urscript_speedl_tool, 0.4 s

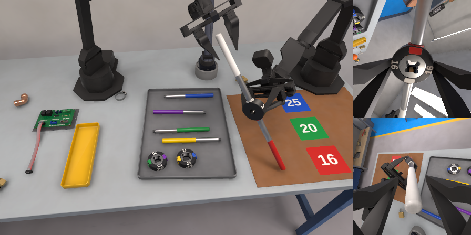R 116 320 506, 47 79 -40, -88 36 -31, 48. L 203 455 437, -60 -2 -80, 68 -54 -50, 59. Camera 647, -2 75 67, 100 2 0

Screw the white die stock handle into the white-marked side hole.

speedl(in_tool([0.003, 0.006, 0.001, -0.03, 0.01, -1.82]), a=5) # right
rq_move(129) # right
speedl(in_tool([0.000, 0.000, 0.000, 0.00, 0.00, 0.00]), a=5) # left
rq_move(65) # left
